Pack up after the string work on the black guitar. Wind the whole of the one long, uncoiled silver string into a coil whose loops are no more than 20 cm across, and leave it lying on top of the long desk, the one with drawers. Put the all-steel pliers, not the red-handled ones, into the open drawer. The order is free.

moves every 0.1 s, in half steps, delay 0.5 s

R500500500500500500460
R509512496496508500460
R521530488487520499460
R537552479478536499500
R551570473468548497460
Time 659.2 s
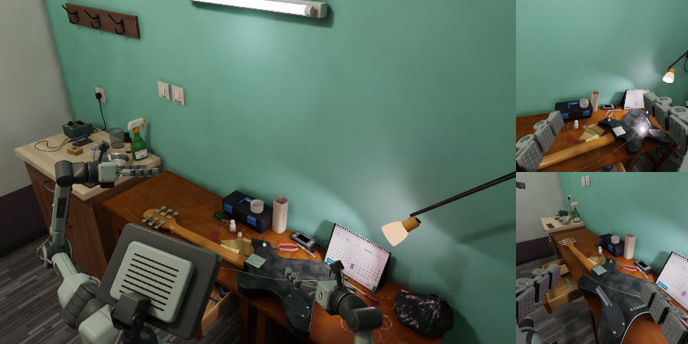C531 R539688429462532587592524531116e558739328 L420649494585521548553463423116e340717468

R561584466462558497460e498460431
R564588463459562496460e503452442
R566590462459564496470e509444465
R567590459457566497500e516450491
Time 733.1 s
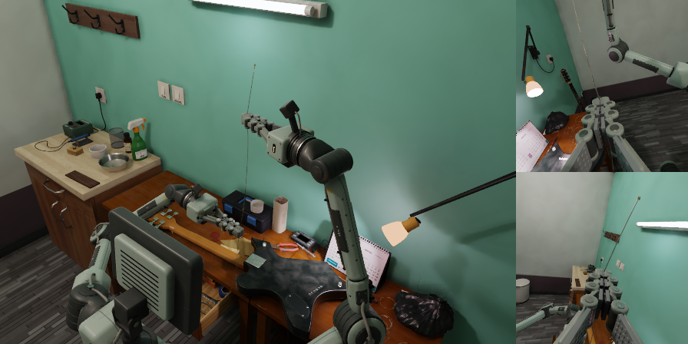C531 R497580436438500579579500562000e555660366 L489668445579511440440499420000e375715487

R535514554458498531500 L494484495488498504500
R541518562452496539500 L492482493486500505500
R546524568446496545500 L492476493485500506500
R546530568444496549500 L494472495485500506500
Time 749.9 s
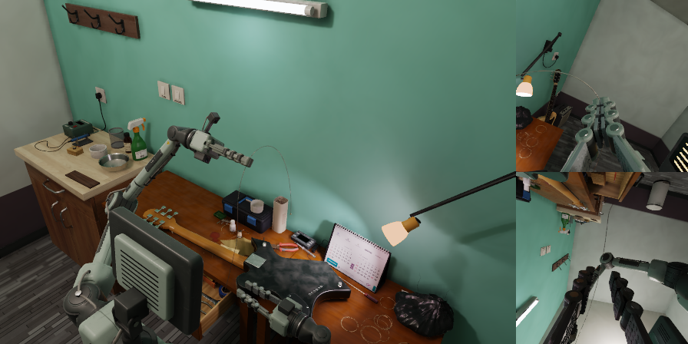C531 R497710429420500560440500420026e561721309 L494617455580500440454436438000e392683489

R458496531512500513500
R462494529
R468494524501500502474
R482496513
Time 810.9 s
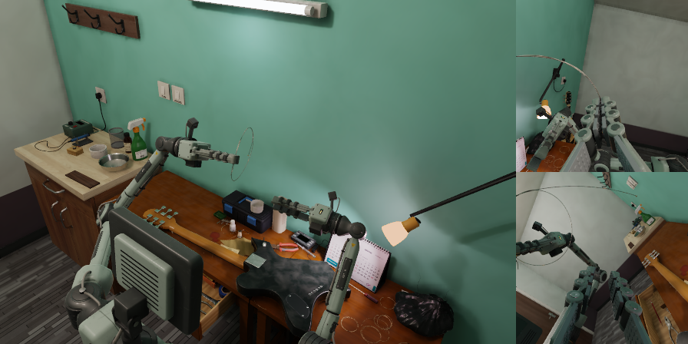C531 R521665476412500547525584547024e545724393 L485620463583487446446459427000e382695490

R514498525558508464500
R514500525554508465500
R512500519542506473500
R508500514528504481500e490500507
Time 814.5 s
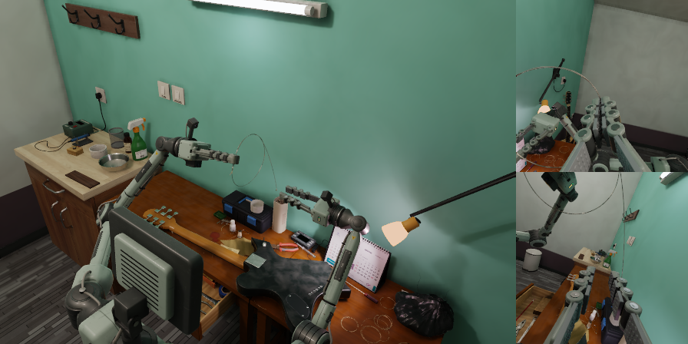C531 R528665488420500560559483579024e541721398 L485620463583487446446459427000e382695490

hold
hold
hold
hold
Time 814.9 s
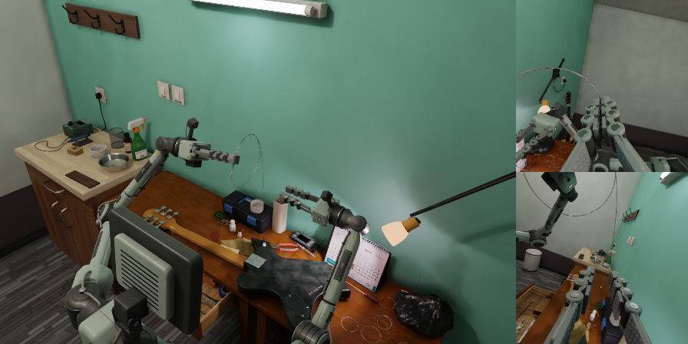C531 R528665488420500560559483579024e541721398 L485620463583487446446459427000e382695490

hold
hold
hold
hold
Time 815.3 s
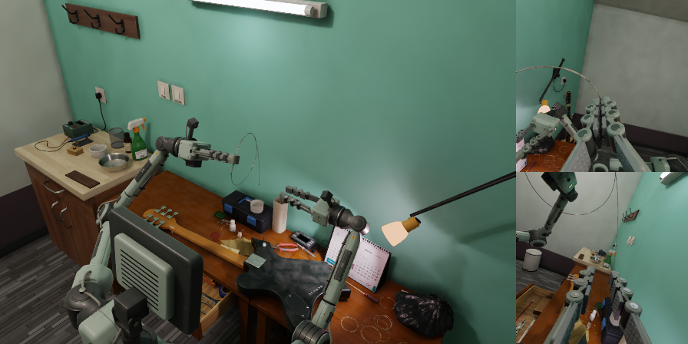C531 R528665488420500560559483579024e541721398 L485620463583487446446459427000e382695490

hold
hold
hold
hold
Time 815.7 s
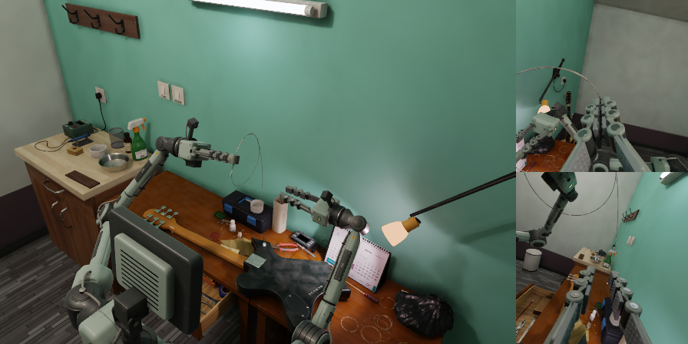C531 R528665488420500560559483579024e541721398 L485620463583487446446459427000e382695490

hold
hold
hold
hold
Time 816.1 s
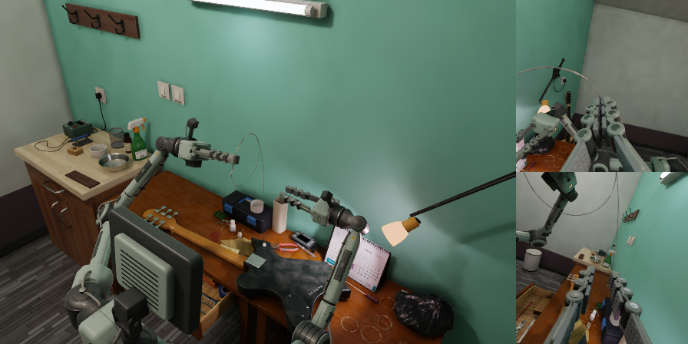C531 R528665488420500560559483579024e541721398 L485620463583487446446459427000e382695490

hold
hold
hold
hold
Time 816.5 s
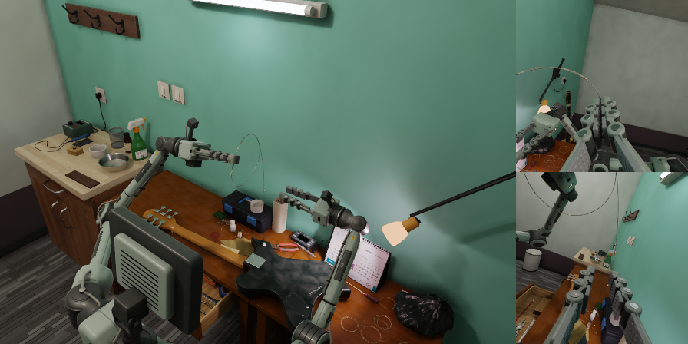C531 R528665488420500560559483579024e541721398 L485620463583487446446459427000e382695490

hold
hold
hold
hold
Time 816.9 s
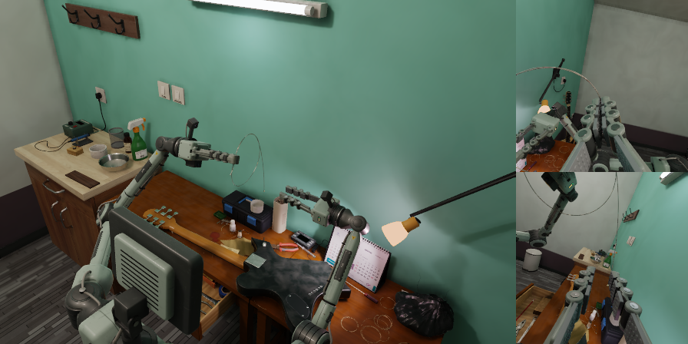C531 R528665488420500560559483579024e541721398 L485620463583487446446459427000e382695490

hold
R487496522506498501500
R471492544511498502500
R455488564514498502500
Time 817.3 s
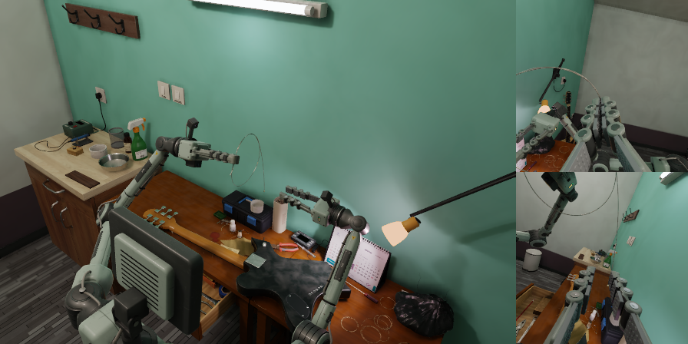C531 R528665488420500560559483579024e541721398 L485620463583487446446459427000e382695490

R453486570517498502500
R454488562514498502500
R458492547508500501500
R464492535
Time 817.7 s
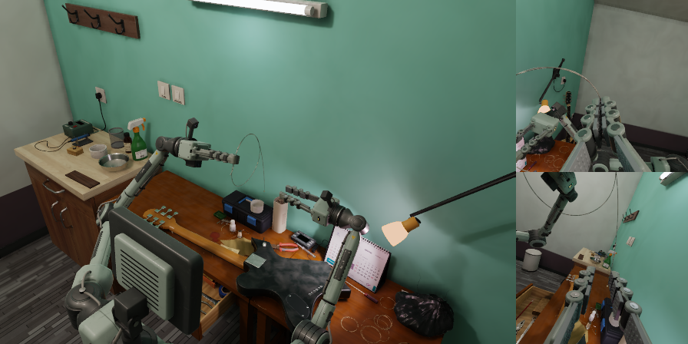C531 R526664491420498559559481579024e539720401 L485620463583487446446459427000e382695490

R469496526 L500500500
R482498513
hold
R500500500
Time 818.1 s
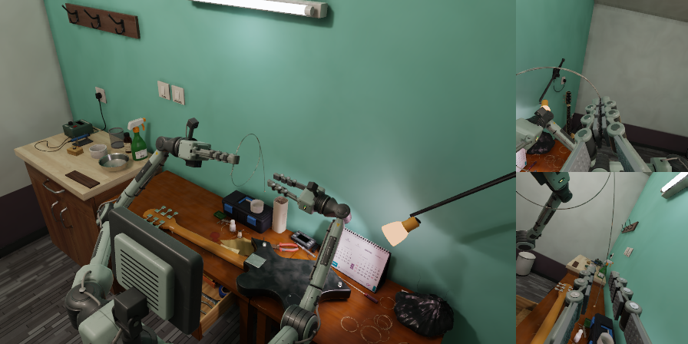C531 R516662505418490557557473578024e532715408 L485620463583487446446459427000e382695490

R500500500500500500476
R500500500
hold
hold
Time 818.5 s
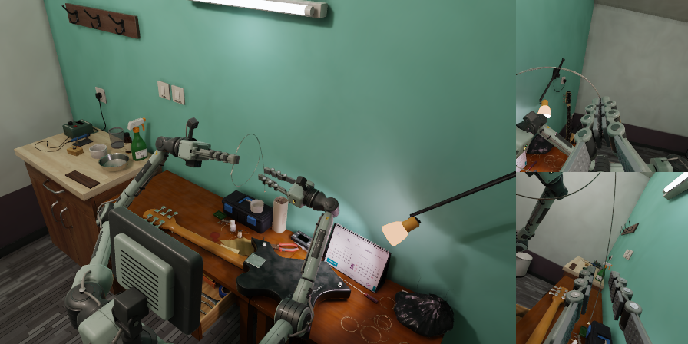C531 R510661509419490557558473577024e529714410 L485620463583487446446459427000e382695490

hold
hold
hold
hold
hold
